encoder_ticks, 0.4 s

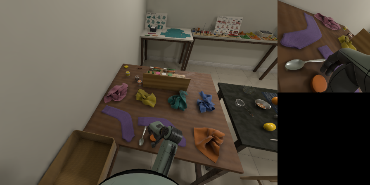R joints 28 -1 118 27 -91 -43, 498 -102 27, -1 0 -100, 93 37 -1, 57, tips 19 18 149, 31 94 150, 9 94 150, -13 48 79. Torso joints 630. Base. Head 0 44. Camera 112 0 814, 72 0 -70, 0 -100 0
2365,2039,3387,2356,1011,1561,57,19,18,149,31,94,150,9,94,150,-13,48,79,630,0,0,2048,2049,2550

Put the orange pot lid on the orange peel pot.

2364,2033,3376,2356,1029,1554,57,19,18,149,31,93,150,8,94,150,-13,48,79,630,0,0,2048,2049,2550
